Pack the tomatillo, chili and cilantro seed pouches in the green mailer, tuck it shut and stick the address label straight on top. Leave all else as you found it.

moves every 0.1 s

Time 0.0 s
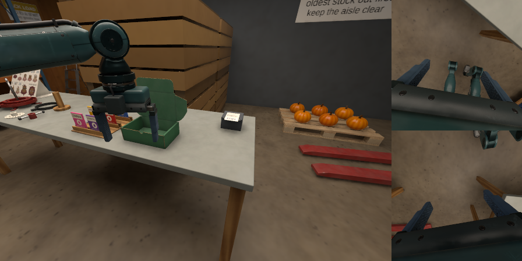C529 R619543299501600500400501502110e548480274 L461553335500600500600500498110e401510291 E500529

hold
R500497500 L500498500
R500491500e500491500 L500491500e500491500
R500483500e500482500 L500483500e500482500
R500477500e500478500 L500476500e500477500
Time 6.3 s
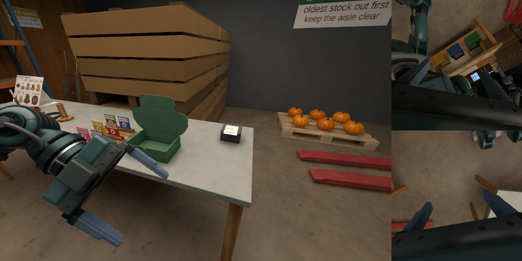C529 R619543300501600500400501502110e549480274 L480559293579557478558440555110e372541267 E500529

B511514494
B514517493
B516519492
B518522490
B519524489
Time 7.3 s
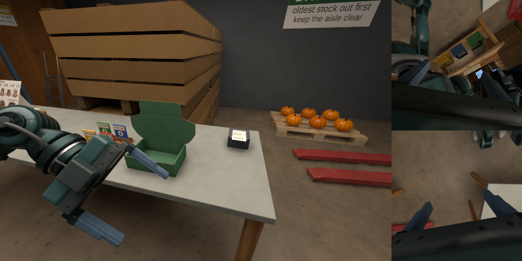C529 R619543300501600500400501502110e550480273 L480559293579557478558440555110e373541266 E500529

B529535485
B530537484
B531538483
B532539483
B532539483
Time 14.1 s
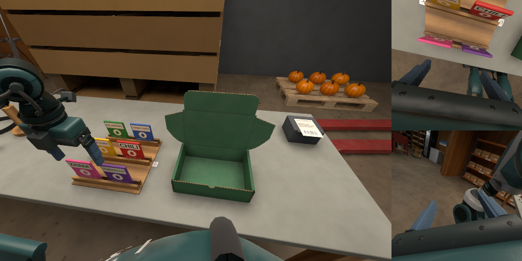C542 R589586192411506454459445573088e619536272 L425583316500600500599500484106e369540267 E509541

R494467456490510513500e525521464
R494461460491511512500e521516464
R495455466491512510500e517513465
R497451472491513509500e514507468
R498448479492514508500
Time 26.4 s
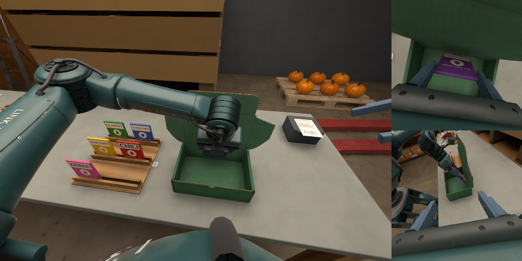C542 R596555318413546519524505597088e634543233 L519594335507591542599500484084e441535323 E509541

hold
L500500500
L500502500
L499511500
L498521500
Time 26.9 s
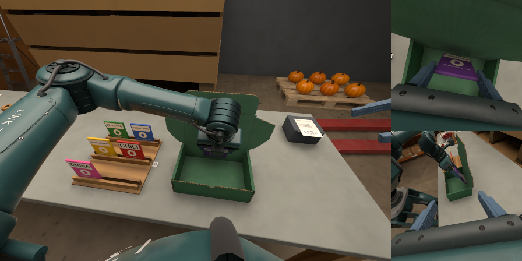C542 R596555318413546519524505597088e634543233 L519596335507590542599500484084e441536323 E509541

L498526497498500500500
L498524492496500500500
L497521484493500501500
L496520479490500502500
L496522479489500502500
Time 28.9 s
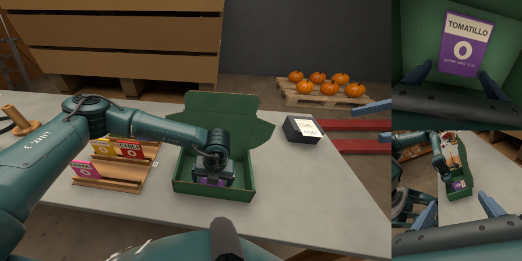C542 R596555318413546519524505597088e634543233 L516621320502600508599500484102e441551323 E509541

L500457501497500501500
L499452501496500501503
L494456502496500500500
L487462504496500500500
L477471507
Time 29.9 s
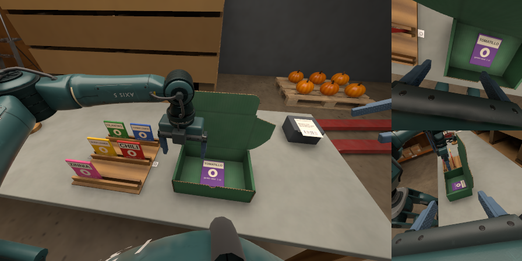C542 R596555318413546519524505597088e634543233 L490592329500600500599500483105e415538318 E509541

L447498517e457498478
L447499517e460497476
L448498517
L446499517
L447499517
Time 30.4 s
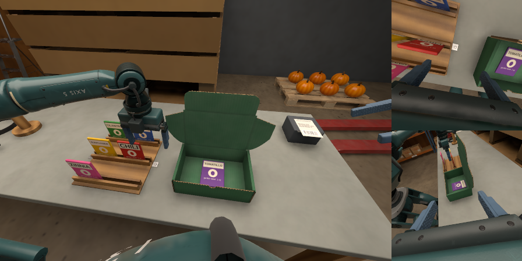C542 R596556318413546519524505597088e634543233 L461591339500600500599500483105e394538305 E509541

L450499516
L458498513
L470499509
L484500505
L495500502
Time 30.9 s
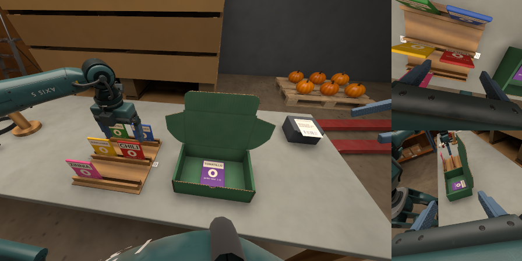C542 R596556318413546519524505597088e634543233 L443591346500600500599500483105e385539296 E509541

hold
hold
hold
L502511502499500500497
L503521503499500500496
L502525501500500500497
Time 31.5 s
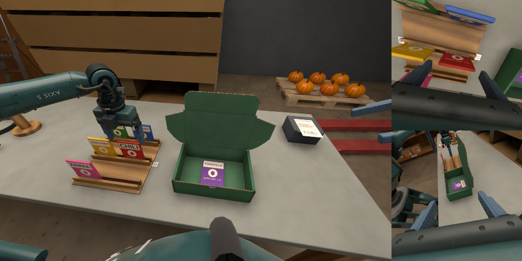C542 R596556318413546519524505597088e634543233 L443595346500600499599500483101e386541297 E509541

L501523500
L500514499
hold
hold
L500500500500500500497
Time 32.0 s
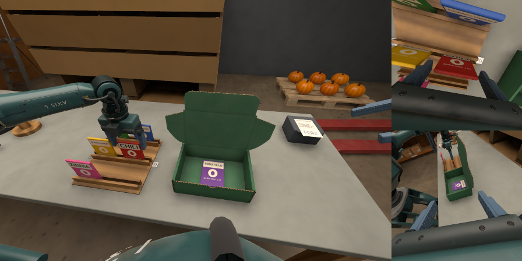C542 R596556318413546519524505597088e634543233 L443602346500600500599500483099e386543297 E509541

hold
L500500500500500500497
hold
L500500500500500500497
hold
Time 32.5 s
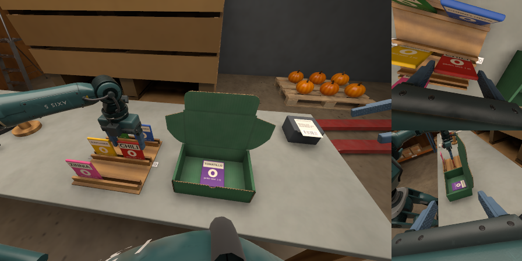C542 R596556318413546519524505597088e634543233 L443602346500600500599500483090e386543297 E509541

L500500500500500500497
hold
L500500500500500500497
hold
L500500500500500500497
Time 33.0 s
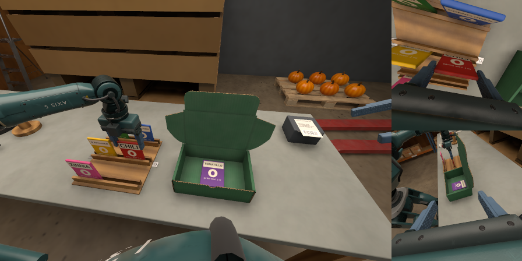C542 R596556318413546519524505597088e634543233 L443602346500600500599500483084e386543297 E509541

hold
hold
hold
L500486500
L501472501e501488500
L502463500e501486501
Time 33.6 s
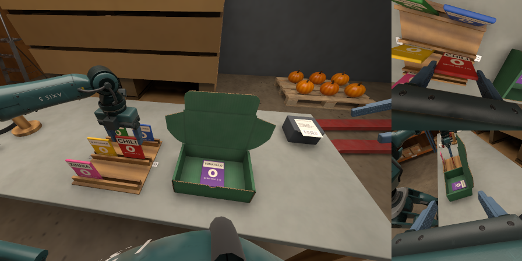C542 R596555318413546519524505597088e634543233 L444594347500600500599500483084e386540297 E509541

L504460499e503485502
Re501499499 L510463498501500499500
L517470497502500499500
L527479494504500499500
L535487492505500500500
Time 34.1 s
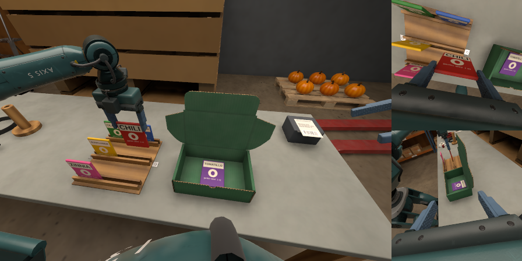C542 R596556318413546519524505597088e634542233 L453578344501600504599500483084e389533300 E509541

L543493491507500499500
L548499489507500499500
L551502488508500499500
L552501489508500499500
L551501489508500498500
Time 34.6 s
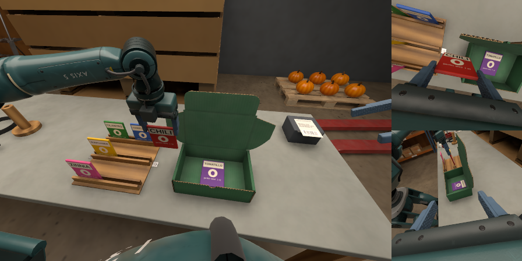C542 R596556318413546519524505597088e634542233 L479577338503598518599501484084e402531310 E509541

L551501488508500498500
L551501488508500498500
L550502489507500498500
L547507492507500499500
L542514495507500499500
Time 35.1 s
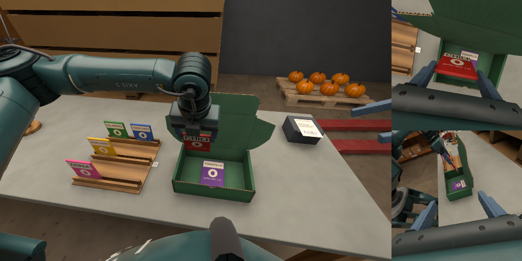C542 R596556318413546519524505597088e634542233 L505580332505595532599500484084e425529320 E509541

L537521499507500498500
L531526502507501498500
L522524504506501499500e522509504
L515520504504500499500e516506502
L507511503502500499500
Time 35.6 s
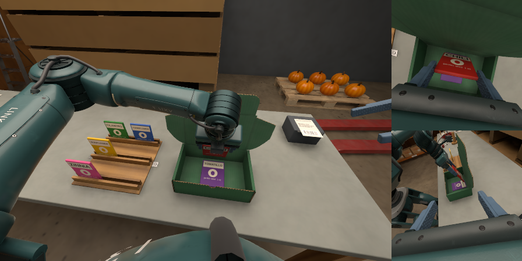C542 R596555318413546519524505597088e634542233 L518591333507591541599500484084e440533323 E509541

L502504501501500500500
hold
hold
L499512502
L499523503
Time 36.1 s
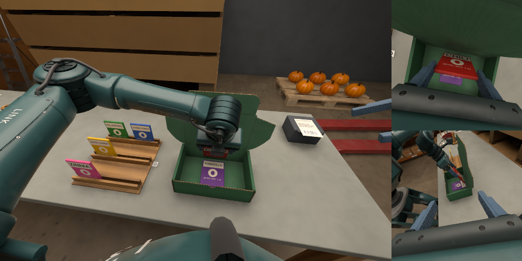C542 R596555318413546519524505597088e634542233 L518595333507591541599500484084e441534323 E509541

L499528499498500501500
L499525493496500501500
L498523485493500501500
L497520479490500501500
L496523478489500502500
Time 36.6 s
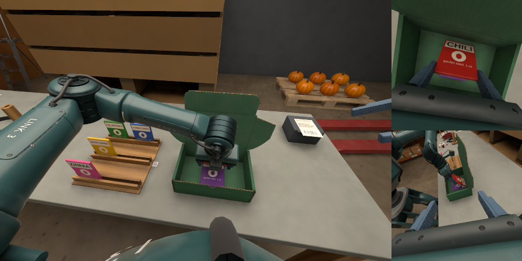C542 R596555318413546519524505597088e634542233 L517607327505595530599500484084e441542323 E509541

L497524480488500502500
L497526484488500502500
L498526488489500502500
L498525491490500502500
L499521494492500501500
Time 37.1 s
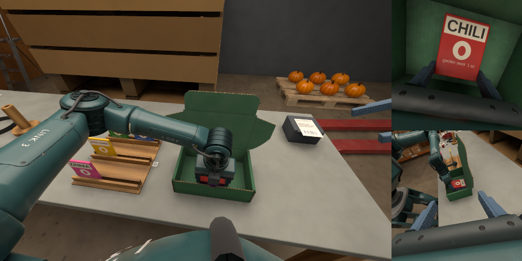C542 R596555318413546519524505597088e634542233 L516620320502599512599500484084e441550323 E509541

L500513497495500501500
hold
hold
L500503499500500501518
hold
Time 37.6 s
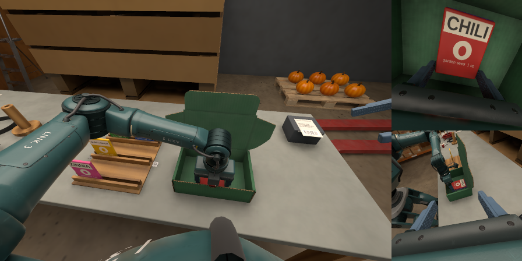C542 R596555318413546519524505597088e634542233 L516622319502600509599500484088e442552323 E509541

hold
L500500500500500500500
L500496500
L500483501499500500500
L500468502497500501500
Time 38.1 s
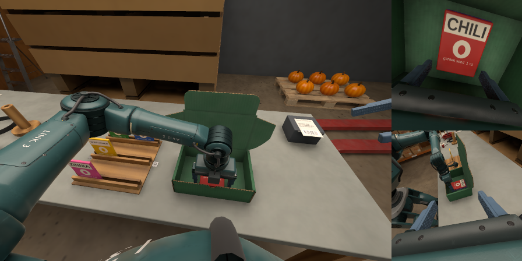C542 R596555318413546519524505597088e634542233 L516618319501600508599500484102e441551323 E509541

L500457502496500501500
L498453503496500500503
L491456505496500500500
L484463507497500501500
L474474509498500501500
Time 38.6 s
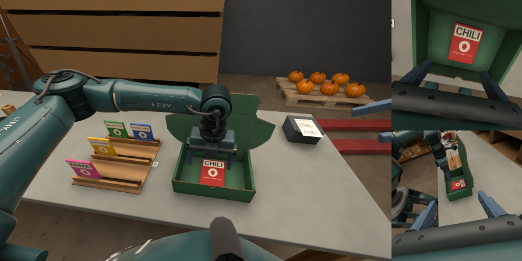C542 R596555318413546519524505597088e634542233 L511596322500600502599500484105e437540323 E509541

L466482511498500500500
L457489513
L452494514
L450496515
L450496516
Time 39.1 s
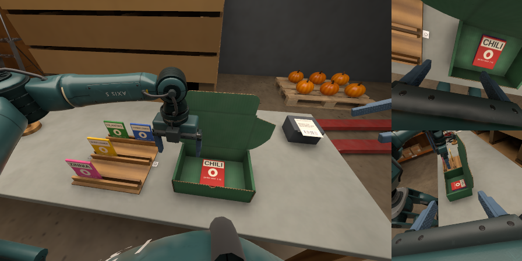C542 R596555318413546519524505597088e634542233 L487591330501600500599499484105e414538317 E509541

L451497516
L451498517
L451498519501500501500e466498477
L452498522502500501500e471498478
L452499525502500500500e474499478
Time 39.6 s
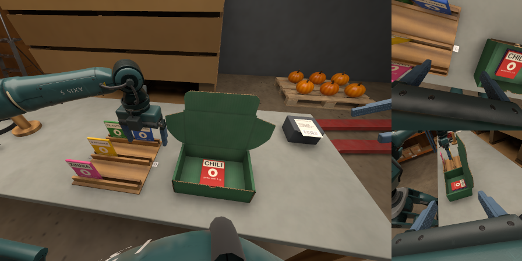C542 R596556318413546519524505597088e634542233 L461590341501600502599500483105e395538306 E509541

L452501527503500500500
L452501531504500500500
L454501534505500500500
L455502535505500500500
L455502535505500499500
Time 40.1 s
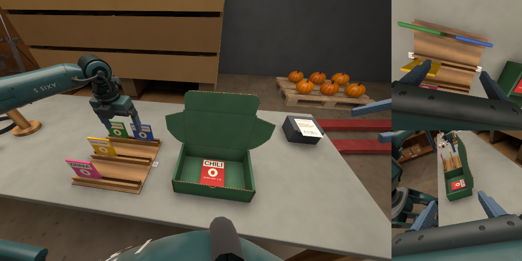C542 R596555318413546519524505597088e634542233 L438590357501600509599500483105e386539297 E509541

L455502535505500499500
L457502534505500500500
L465501529505500500500
L474501522
L487500511502500500500
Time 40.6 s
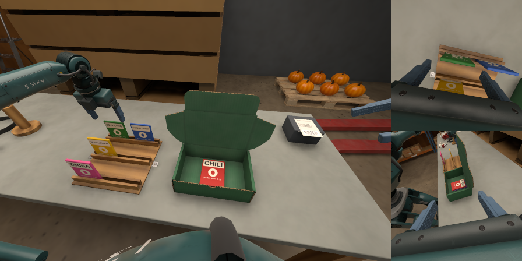C542 R596555318413546519524505597088e634542233 L418591374503599516599500483105e385541296 E509541

L497500504
hold
hold
hold
L503510502500499500497
L505520504500499500496
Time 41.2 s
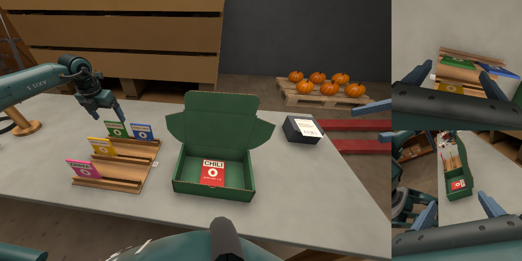C542 R596555318413546519524505597088e634542233 L418594375503598517599500484101e385541297 E509541

L504525505500499501497e504504505
L502521504
L501513502
hold
hold
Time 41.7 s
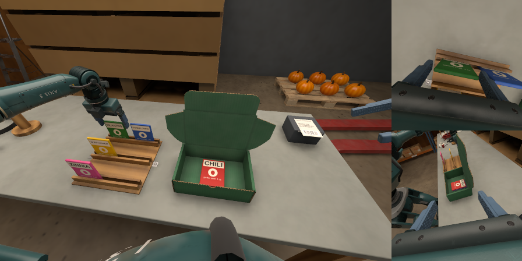C542 R596555318413546519524505597088e634542233 L419601376502598517599501484099e387543298 E509541

L500500500500500500497
hold
L500500500500500500497
hold
L500499500500500500497
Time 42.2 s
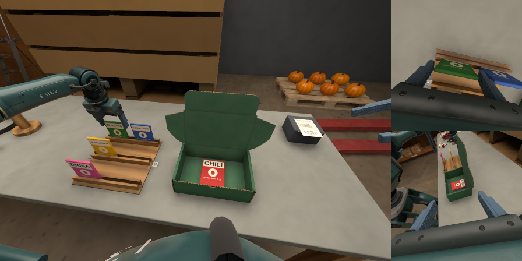C542 R596555318413546519524505597088e634542233 L419601376502598517599501484090e387543298 E509541

hold
L500500500500500500497
hold
L500500500500500500497
hold
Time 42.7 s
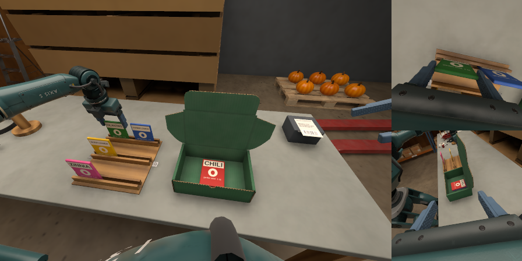C542 R596555318413546519524505597088e634542233 L419601376502598517599501484084e387543298 E509541

L500500500500500500497
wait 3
L499486500
L500469500
L501456500
L501452500
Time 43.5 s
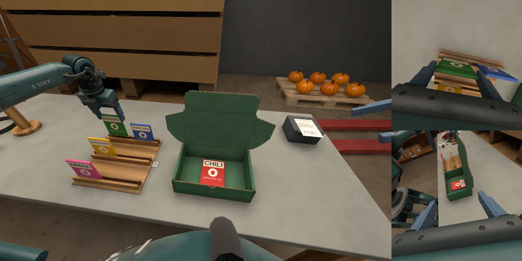C542 R596555318413546519524505597088e634542233 L419590376502598518599501484084e387540298 E509541

L501450500
L503452498
L511462492501500499500
L520474484502500499500
L530488474502500500500
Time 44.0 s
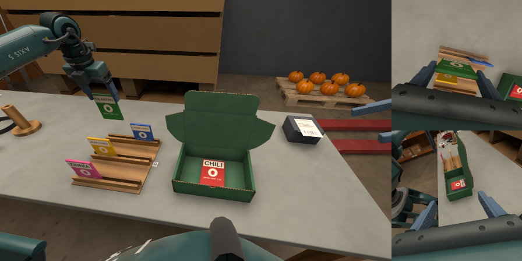C542 R596555318413546519524505597088e634542233 L424568373503598519599500484084e387533298 E509541

L538497468503500500500e492497490
L542501464504500499500
L543502464504500499500
L544503465504500499500
L545504466504500499500
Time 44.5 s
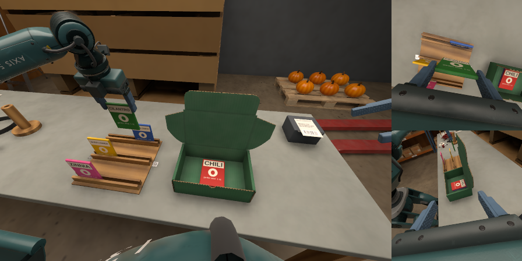C542 R596555318413546519524505597088e634542233 L443568356503597525599501484084e385533295 E509541

L547504468504500499500
L547505472504500499500
L549506477505500499500e521492521
L551507480505500499500
L552508484506500499500
